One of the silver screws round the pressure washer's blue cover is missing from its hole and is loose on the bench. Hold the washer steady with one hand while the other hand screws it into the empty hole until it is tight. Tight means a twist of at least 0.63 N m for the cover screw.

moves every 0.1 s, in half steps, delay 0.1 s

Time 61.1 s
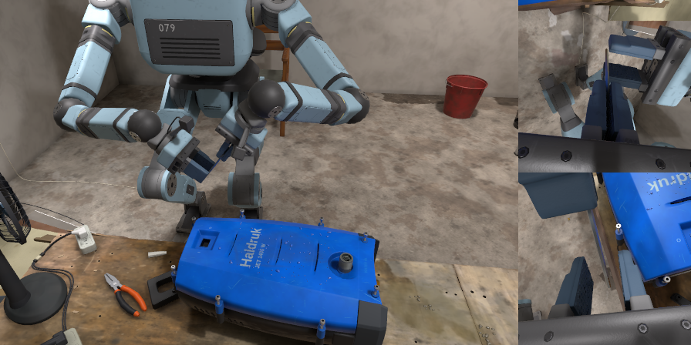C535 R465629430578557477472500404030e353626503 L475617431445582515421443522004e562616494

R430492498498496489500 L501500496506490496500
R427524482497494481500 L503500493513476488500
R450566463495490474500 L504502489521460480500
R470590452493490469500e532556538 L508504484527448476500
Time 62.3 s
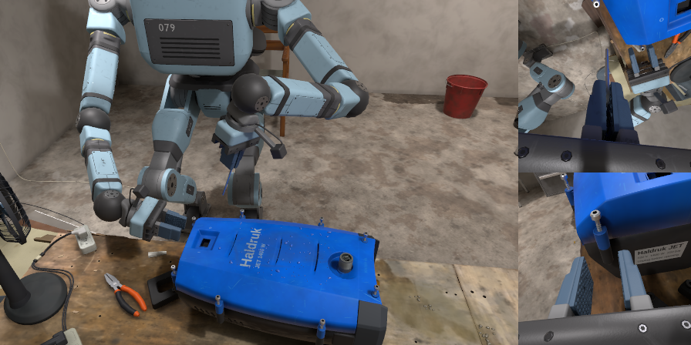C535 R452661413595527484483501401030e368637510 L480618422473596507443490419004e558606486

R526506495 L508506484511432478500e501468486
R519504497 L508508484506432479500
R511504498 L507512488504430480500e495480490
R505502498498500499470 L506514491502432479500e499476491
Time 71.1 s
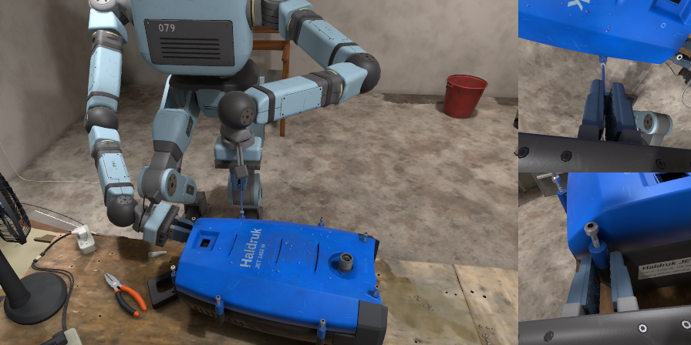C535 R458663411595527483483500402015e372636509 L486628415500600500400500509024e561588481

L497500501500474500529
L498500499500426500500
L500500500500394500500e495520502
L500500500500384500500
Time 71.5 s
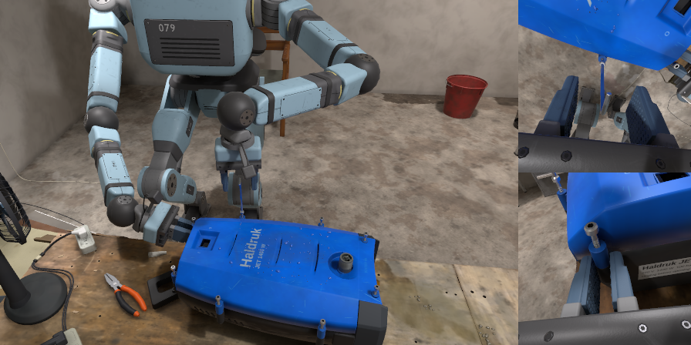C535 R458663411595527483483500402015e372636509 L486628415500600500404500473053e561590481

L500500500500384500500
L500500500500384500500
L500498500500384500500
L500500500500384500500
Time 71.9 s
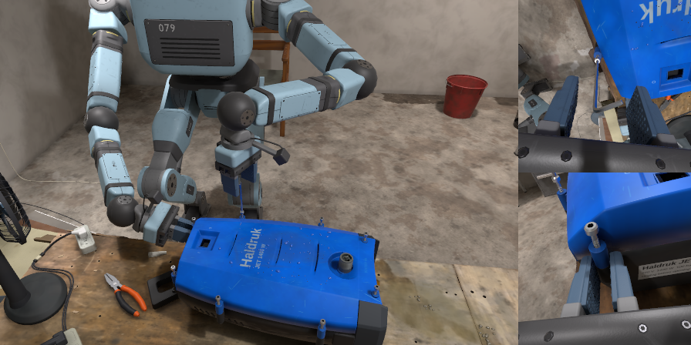C535 R458663411595527483483500402015e372636509 L486628415500600500461500408053e560593482

L500500500500384500500
L500500500500384500500
L500500500500382500500
L500502500500384500500e492524505
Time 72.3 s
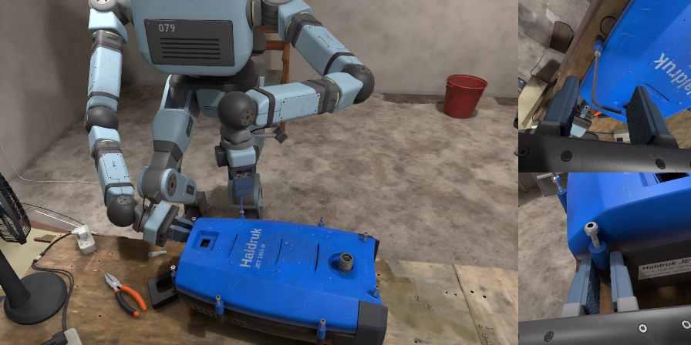C535 R458663411595527483483500402015e372636509 L486628415500600500548500412053e559597482

L500500500500384500500
L499500502500382500500
L500498500501410498460
L500500500501458498460
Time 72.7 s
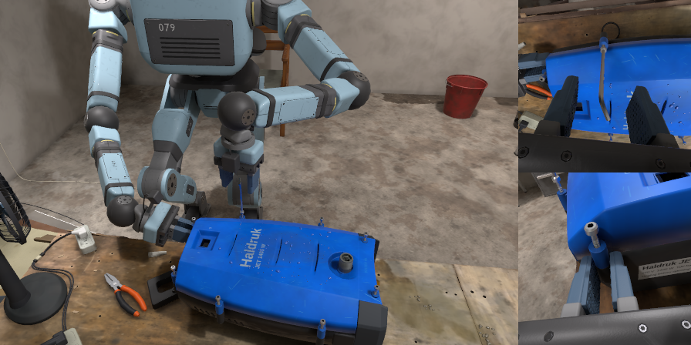C535 R458663411595527483483500402015e372636509 L486628415500600500598500480053e557601483

L500500500500490500460
L500500500500500500475
L500500500
hold
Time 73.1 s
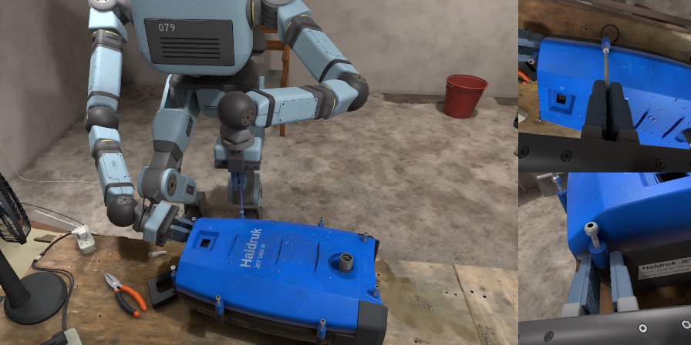C535 R458663411595527483483500402015e372636509 L486628415500600500600500491004e557601483

L497500501500526500500
L495502502500568500500
L492502503500594500500
L492502505500604500500
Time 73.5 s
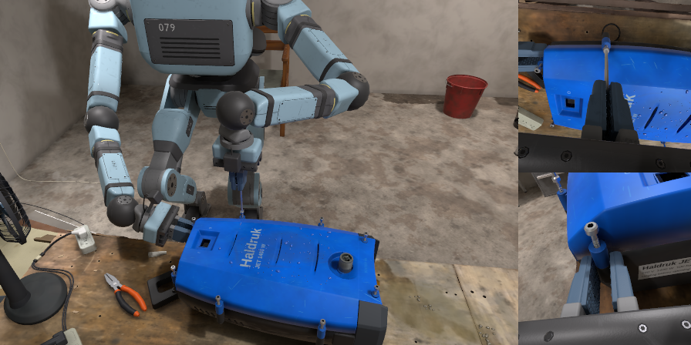C535 R458663411595527483483500402015e372636509 L485628416500600500592500460004e557599482

L493502508500606500500
L494502509501606498500
L494502510501606498500e504492500
L497502512501606498500
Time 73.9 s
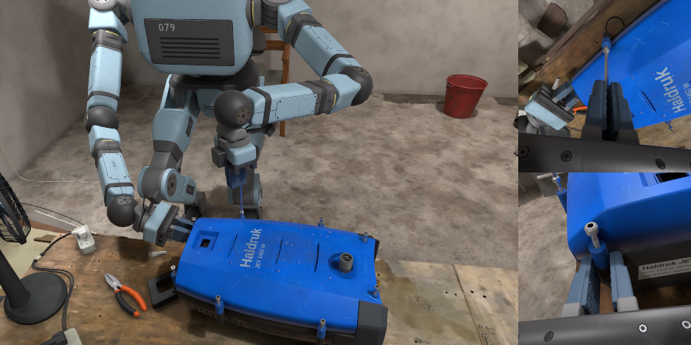C535 R458663411595527483483500402015e372636509 L483628417500600500536500407004e559596482

L500502511500606500500
L502502511500606500500
L503502510501604498500
L505502510501606498500
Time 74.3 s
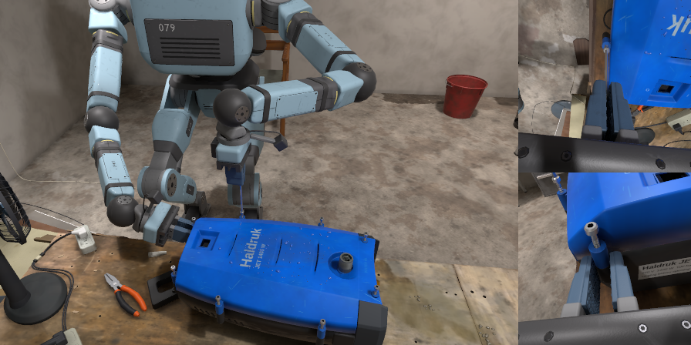C535 R458663411595527483483500402015e372636509 L483628420500600500460500408004e561593482

L507502509500606500500
L510502508500606500500
L510502506500606500500
L509502504501606498500
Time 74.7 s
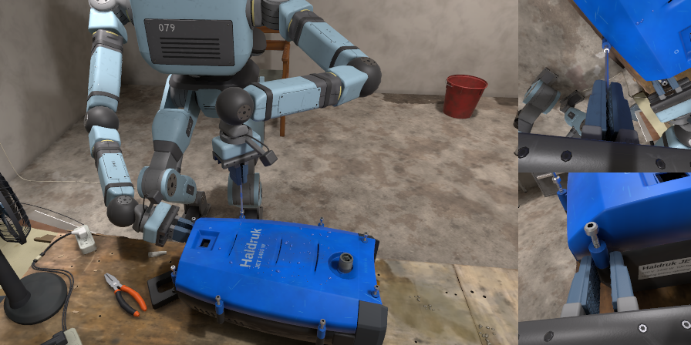C535 R458663411595527483483500402015e372636509 L485628421500600499407500463004e564590483

L507502503503582499500
L504502501502540501500
hold
hold
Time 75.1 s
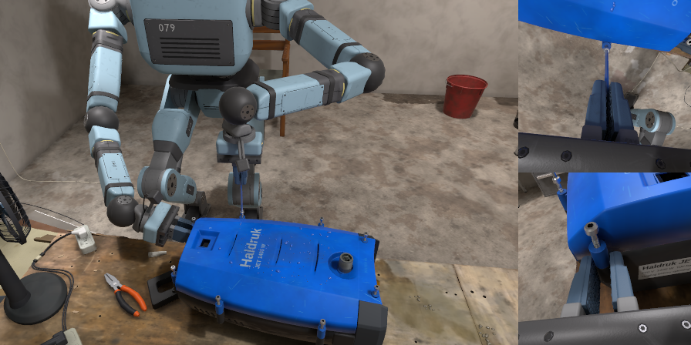C535 R458663411595527483483500402015e372636509 L486628421500600499400500509004e565588483

L501502503502502501520
hold
hold
hold
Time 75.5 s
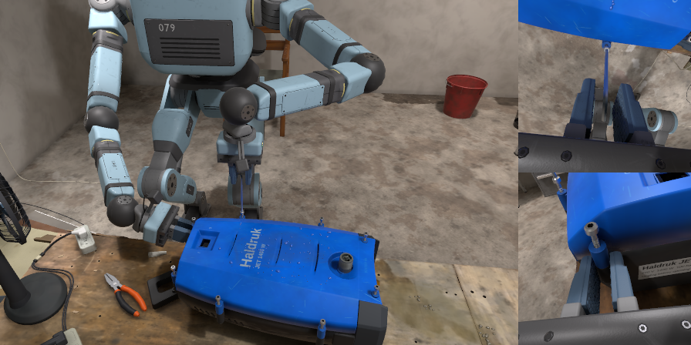C535 R458663411595527483483500402015e372636509 L486629422500600500400500509024e565589483

L501498498500494500529
L501498498500452500500
L500500500500406500500
L500500500500386500500
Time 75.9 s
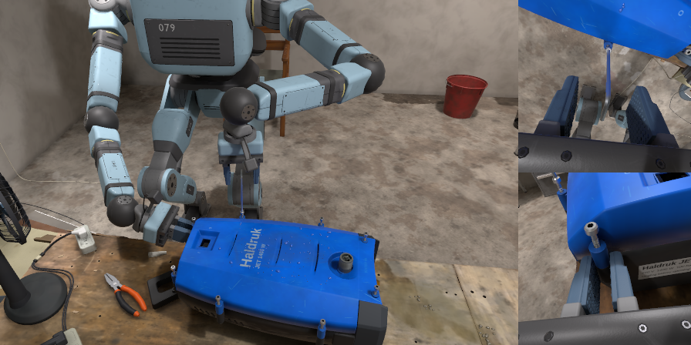C535 R458663411595527483483500402015e372636509 L487629421500600500404500473053e565590483

L500500500500384500500
L500500500500384500500
L500500500500384500500e493522502
L498500499500382500500
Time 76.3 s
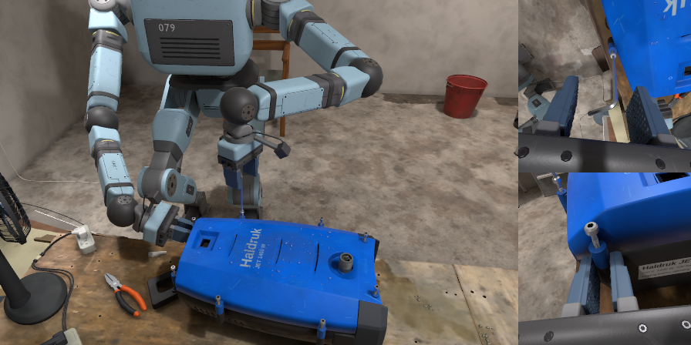C535 R458663411595527483483500402015e372636509 L487628421500600500461500408053e564593484

L497500501500382500500
L500500500500384500500
L502500501500384500500
L500500500500384500500
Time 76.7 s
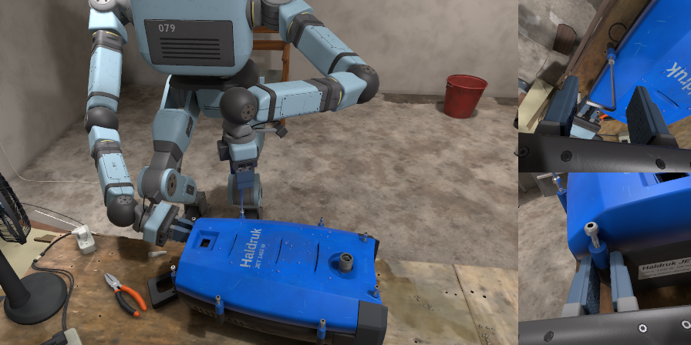C535 R458663411595527483483500402015e372636509 L487629421500600500548500412053e563597484

L500500500500384500500
L500500500500382500500
L500500500500392500460
L499500502500434500460
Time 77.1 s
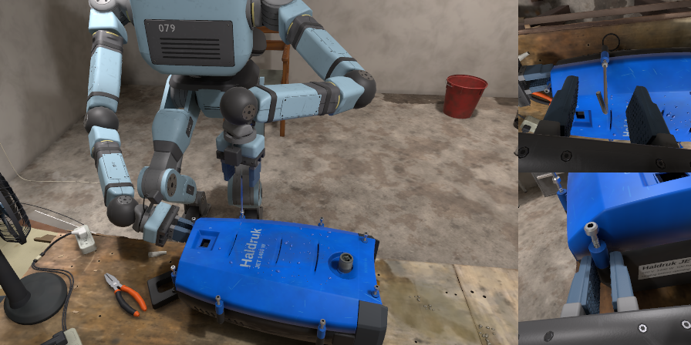C535 R458663411595527483483500402015e372636509 L487628421500600500598500480053e561601485

L500500500500478500460
L500500500500496500460
hold
L500500500
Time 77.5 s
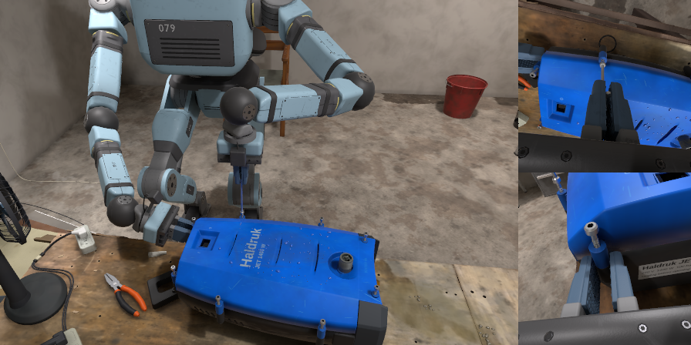C535 R458663411595527483483500402015e372636509 L486628421500600500600500491004e561602485

L500500500500510500500
L504502500500546500500e502498501
L510502497500584500500
L510502495498602499500
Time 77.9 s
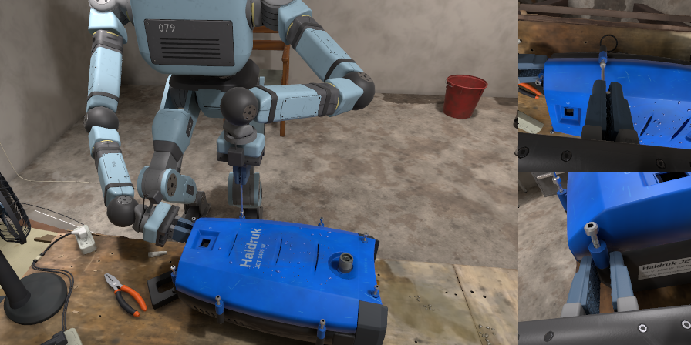C535 R458663411595527483483500402015e372636509 L487628421500600501592500460004e562601485

L508502495498606499500
L507502492500606500500
L506502491500606500500
L504502491499606502500
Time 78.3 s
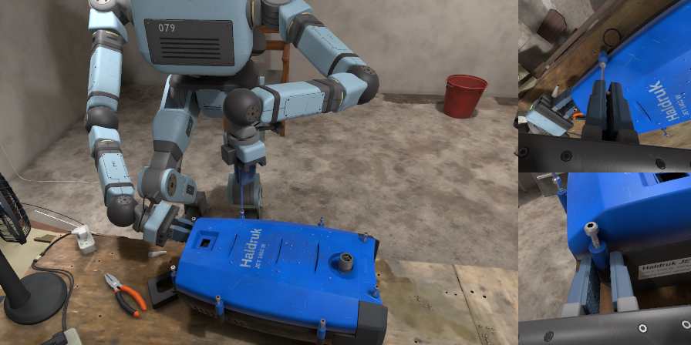C535 R458663411595527483483500402015e372636509 L489629419501600500537500407004e563596485

L502502490501606503500
L500502489502606501500
L497502490500606500500
L495502492500606500500
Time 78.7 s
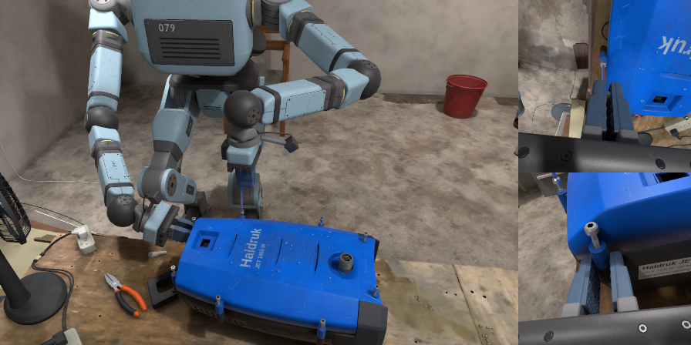C535 R458663411595527483483500402015e372636509 L489629417501600500460500408004e563592483

L495502492502606501500
L492502493502606501500
L491502494502606501500
L490502498502604501500
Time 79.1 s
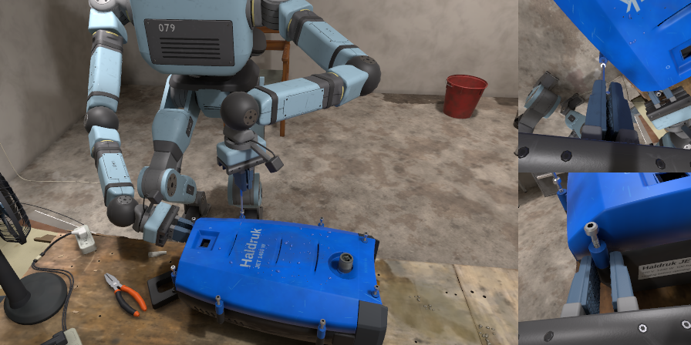C535 R458663411595527483483500402015e372636509 L487629415500600499407500464004e562589482

L492502499502598501520
L494502500503562499500
L497502501503524499500
hold
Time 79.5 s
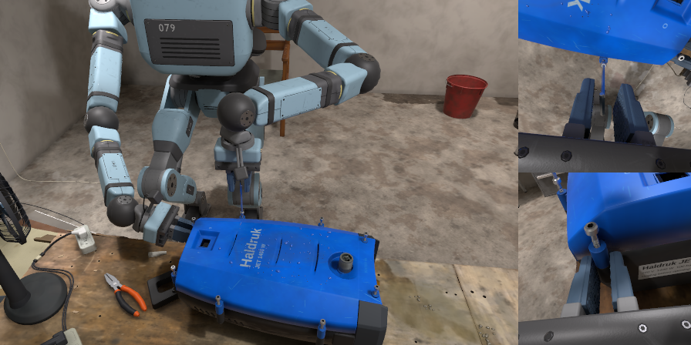C535 R458663411595527483483500402015e372636509 L486629415500600500400500510024e561588481

L502498501500492500529
L501500498500450500500
L500500500500406500500
L500500500500388500500e495520502
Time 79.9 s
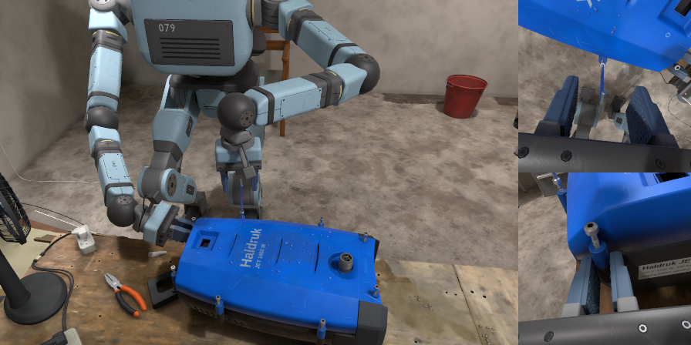C535 R458663411595527483483500402015e372636509 L486629415500600500404500473053e561589481

L500498500499384502500
L500500500500384500500
L500500500500382500500
L498500499500382500500
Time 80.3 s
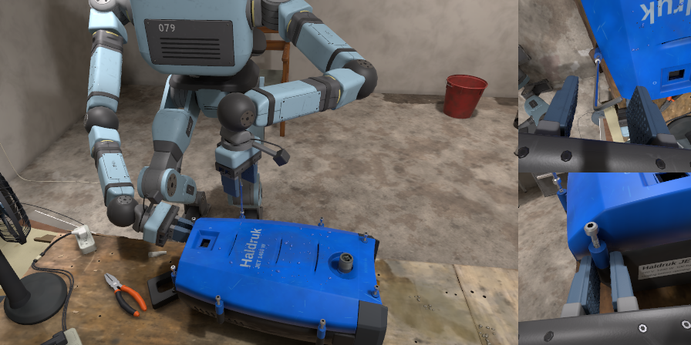C535 R458663411595527483483500402015e372636509 L486629415500600500461500408053e560593482

L500500500500384500500
L500500500500384500500
L500500500500384500500
L500500500500384500500
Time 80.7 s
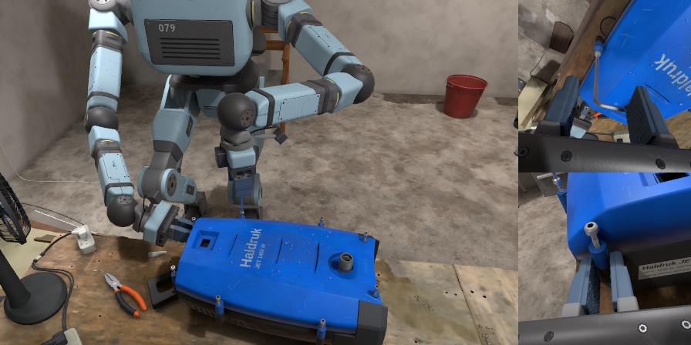C535 R458663411595527483483500402015e372636509 L486629415500600500548500412053e559596482

L500500500500384500500e492524505
L500498500500384500500
L499500502500392500460
L500500500500432500460
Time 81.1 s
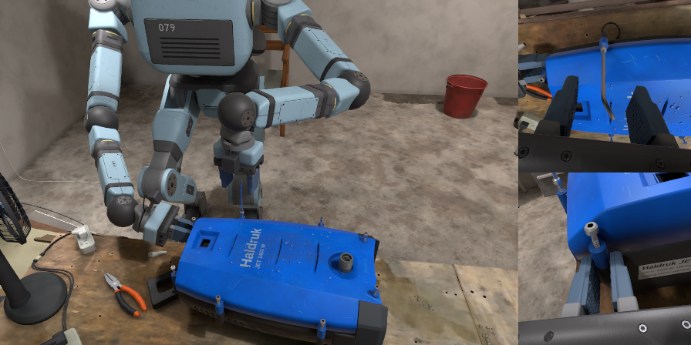C535 R458663411595527483483500402015e372636509 L486629415499600500598501480053e557601483

L500502500501476498460
L500500500499498497462
L500500500498502499500
hold
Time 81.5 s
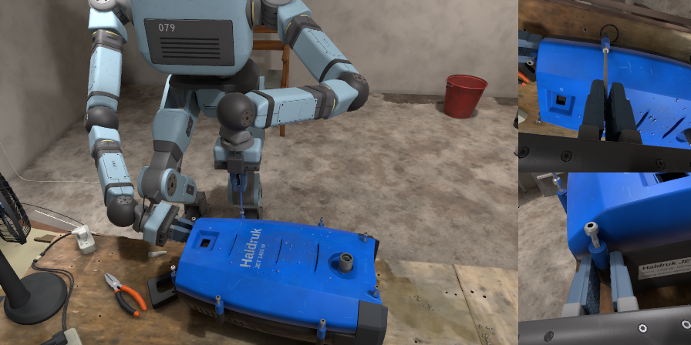C535 R458663411595527483483500402015e372636509 L486629415500600500600500490004e557601483

L500500500500508500500
L496500500500544500500
L492502503500584500500
L492502505500602500500
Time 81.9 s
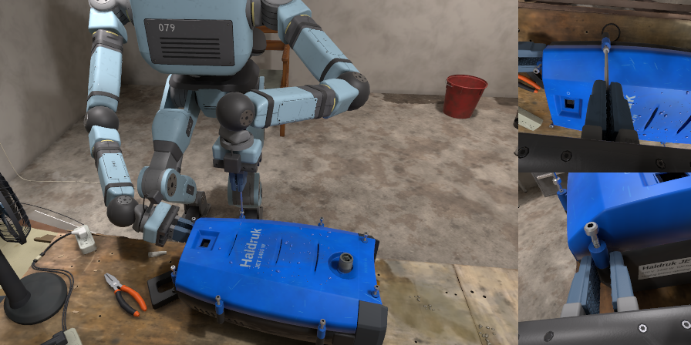C535 R458663411595527483483500402015e372636509 L485629416500600500591500460004e557600483

L492502505501604498500
L493502508501606498500
L494502510500606500500
L497502512500606500500e506494500
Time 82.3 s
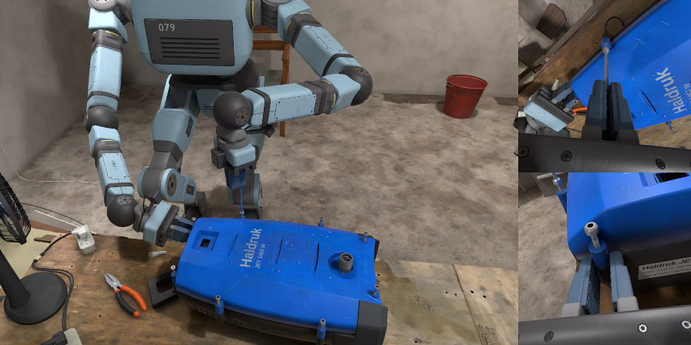C535 R458663411595527483483500402015e372636509 L483629417500600500537500407004e559596482

L498502510501606498500
L500502511501606498500
L502502511500606500500
L505502510500606500500
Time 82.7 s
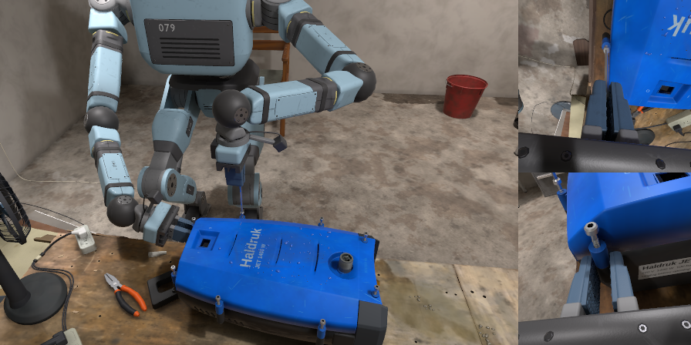C535 R458663411595527483483500402015e372636509 L483629420500600500460500408004e561593482

L507502509500606500500
L508502507500606500500
L510502506501606498500
L511502504501606498500
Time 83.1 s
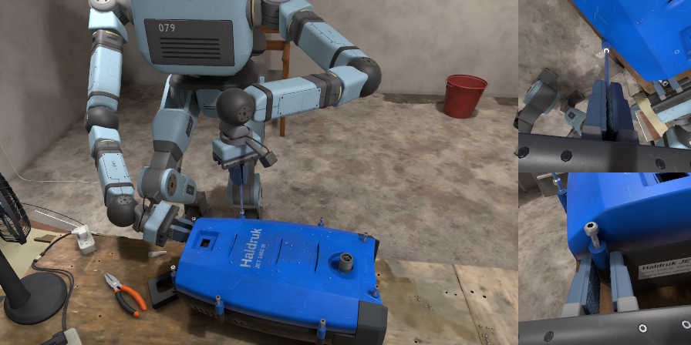C535 R458663411595527483483500402015e372636509 L485629421500600500407500464004e564590483

L509502504500598500500
L506502502500562500500
hold
hold
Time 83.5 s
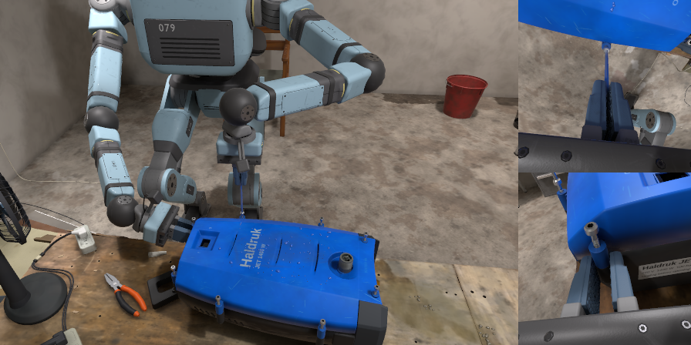C535 R458663411595527483483500402015e372636509 L486629421500600499400500509004e565588483

hold
L502502501502502501520
hold
hold
hold
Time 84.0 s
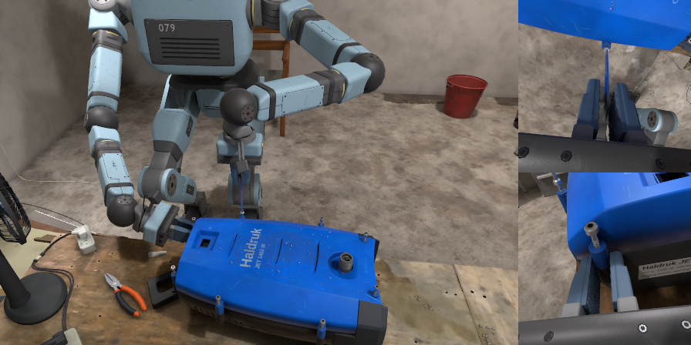C535 R458663411595527483483500402015e372636509 L486629421500600500400500509024e565589483

L500498500500474500529
L500498500500426500500
L500500500500394500500
L500500500500386500500
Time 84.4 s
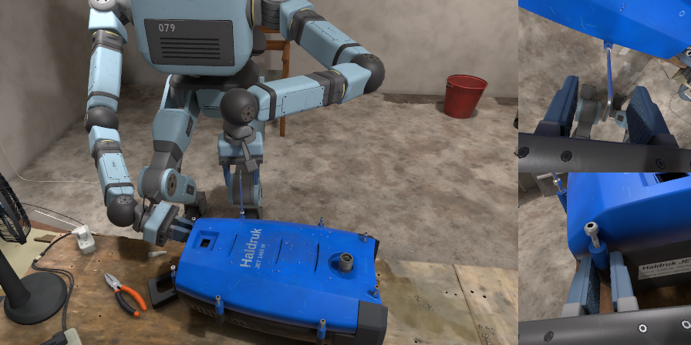C535 R458663411595527483483500402015e372636509 L487629421500600500404500473053e565590484

L500500500500384500500
L500498500500382500500
L500500500500384500500
L498500499500384500500e492524503
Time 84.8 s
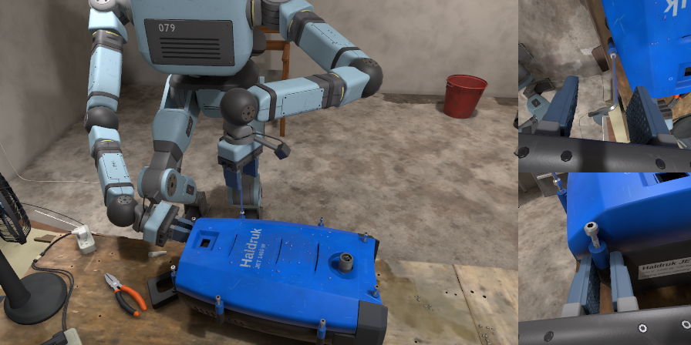C535 R458663411595527483483500402015e372636509 L487629421500600500461500408053e564593484

L500500500500384500500
L500500500500382500500
L500500500500384500500
L500500500500384500500
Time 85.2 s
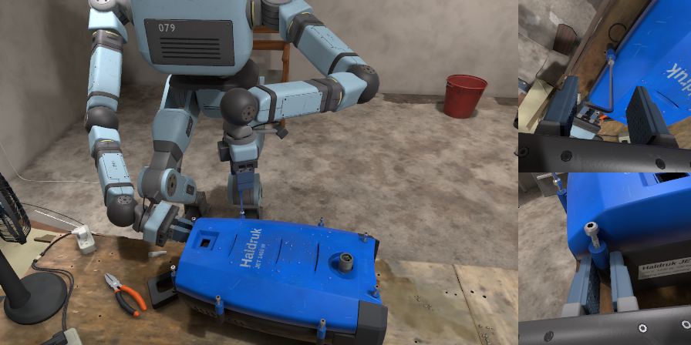C535 R458663411595527483483500402015e372636509 L486629421500600500548500412053e563598485

L500500500500384500500
L499500502500384500500
L499502502500410500460
L500500500500456500460
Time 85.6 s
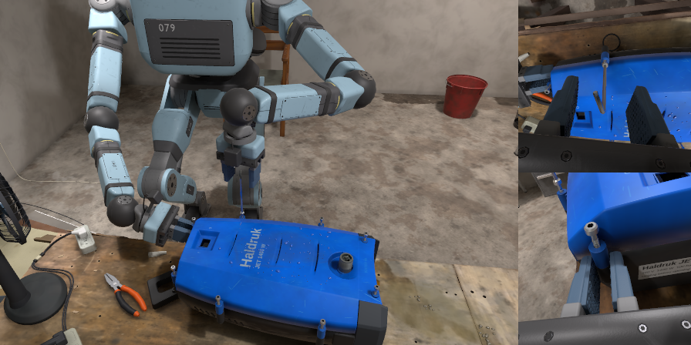C535 R458663411595527483483500402015e372636509 L487629422500600500598500480053e561602486

L500500500500490500460
hold
L500500500500502500469
hold
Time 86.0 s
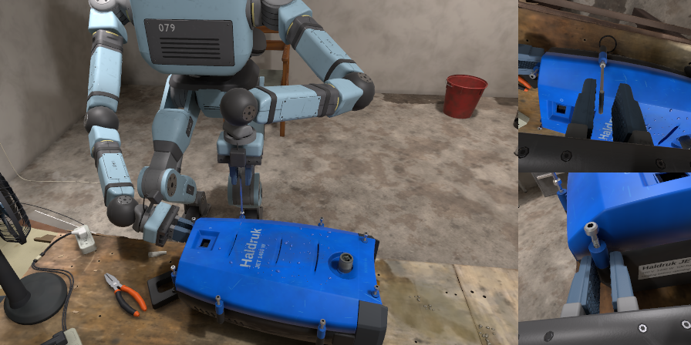C535 R458663411595527483483500402015e372636509 L487629422500600500600500490005e561602486

hold
hold
L503500499500524500500
L507502498500566500500
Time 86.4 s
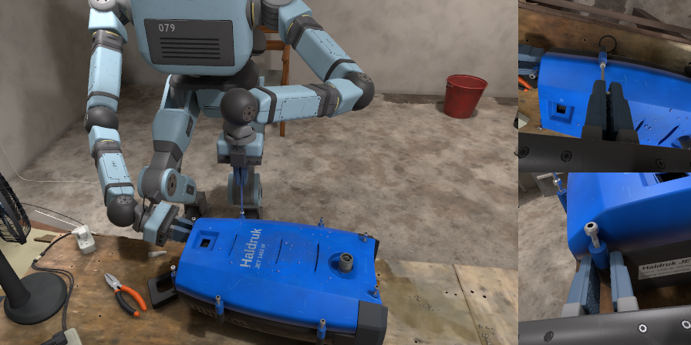C535 R458663411595527483483500402015e372636509 L487629421500600500599500484004e561601485

L510502497498596499500
L508502495498604499500
L507502492500606500500
L507502492500606500500
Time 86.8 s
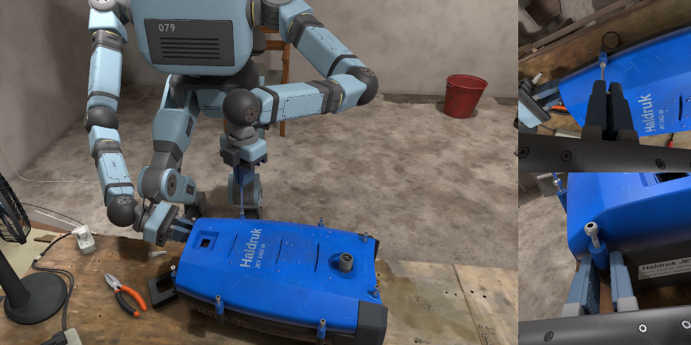C535 R458663411595527483483500402015e372636509 L488629420501600500562500422004e563597485

L506502491499606502500
L504502491499606502500
L500502489500606500500
L498502489500606500500
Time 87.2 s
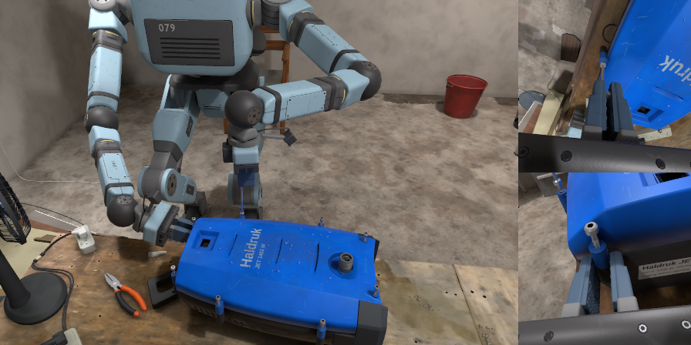C535 R458663411595527483483500402015e372636509 L489629418501600500488500401004e564593484

L497502490502606501500
L495502492502606501500
L492502493502606501500
L491502494502606501500
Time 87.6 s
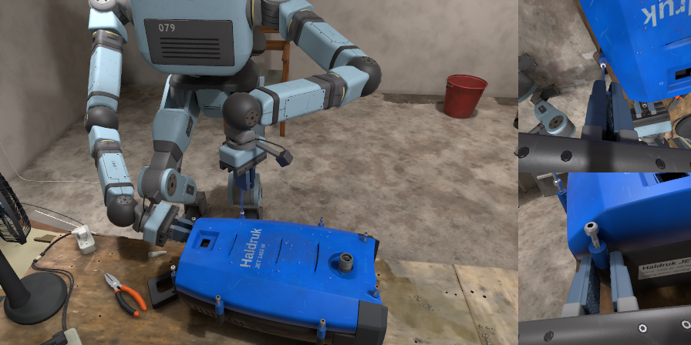C535 R458663411595527483483500402015e372636509 L488629416501600499422500438004e563590482

L491502496502606501500e493496495
L490502498502606501500
L492502499502582501520
L497502501503540499500
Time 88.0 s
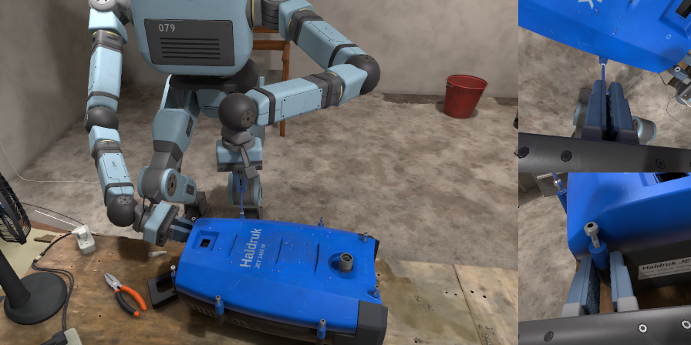C535 R458663411595527483483500402015e372636509 L486629415500600499400500504004e562588481

hold
hold
L500498500502474501529
L500498500500426500500
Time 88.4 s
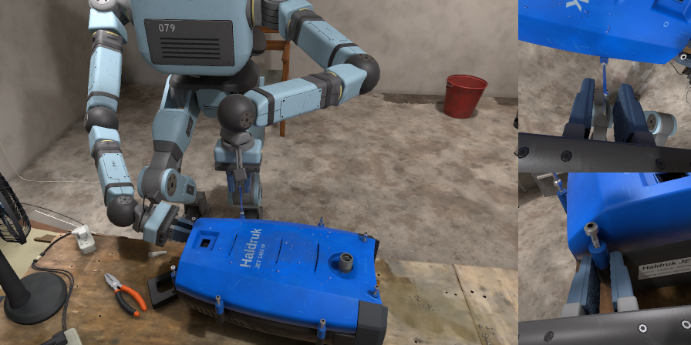C535 R458663411595527483483500402015e372636509 L486629415500600500400500502045e561589481

L500500500500394500500
L498500499500386500500
L498500499500384500500
L500500500500382500500
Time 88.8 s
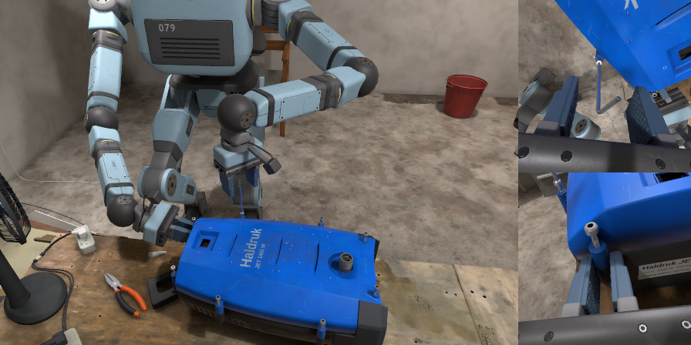C535 R458663411595527483483500402015e372636509 L486629415500600500433500426053e560591481

L502500501500384500500
L500500500498384499500
L500500500498384499500e494522504
L500500500500384500500
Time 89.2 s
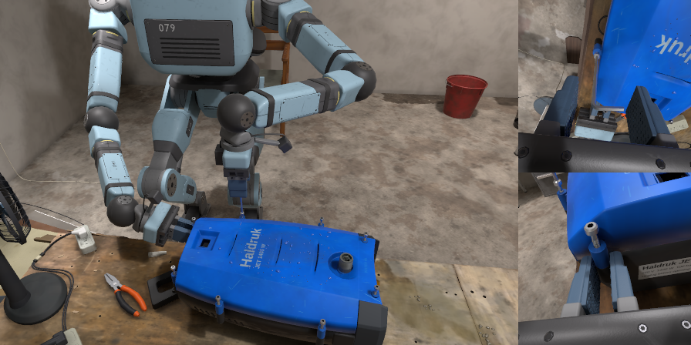C535 R458663411595527483483500402015e372636509 L486629415500600500516500401053e560595482

L500500500500382500500
L500500500500382500500
L500498500500384500500
L500500500500384500500
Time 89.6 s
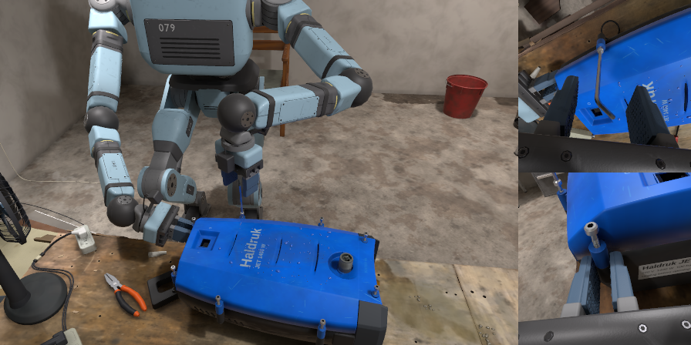C535 R458663411595527483483500402015e372636509 L486629415500600500587500451053e558599483

L500502500500410500460
L500500500500458500460
L500500500500490500460
L500500500500500500460
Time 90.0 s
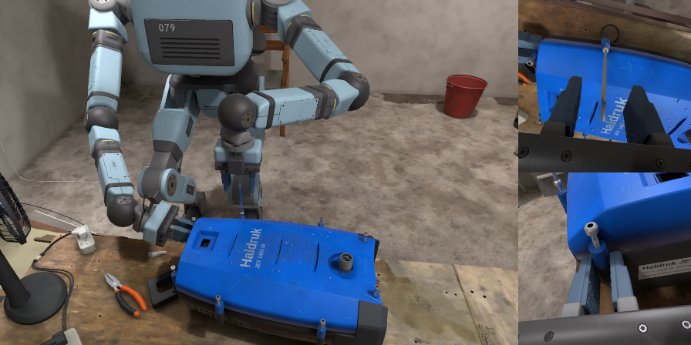C535 R458663411595527483483500402015e372636509 L486629415500600500600500490025e557601483

L500500500500502500475
hold
hold
hold
L497502501500524500500
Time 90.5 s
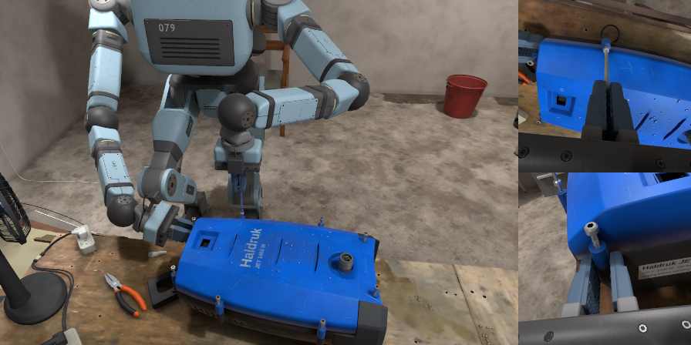C535 R458663411595527483483500402015e372636509 L486629415500600500600500490004e557601483

L495502502500566500500
L492502503501596498500
L492502505501604498500
L493502508501606498500
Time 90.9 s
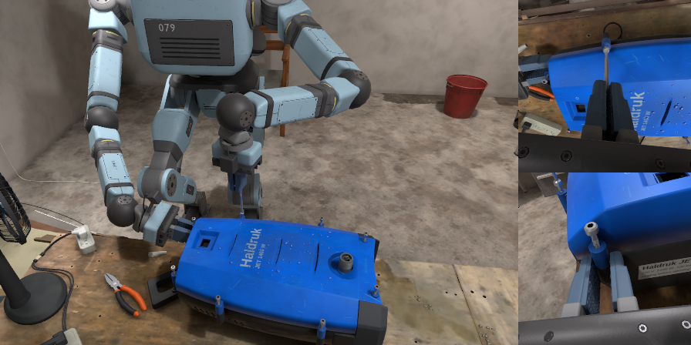C535 R458663411595527483483500402015e372636509 L484629416500600500582500443004e558598482

L494502510500606500500e503494499
L496502511501606498500e504492500
L497502512501606498500
L500502511501606498500
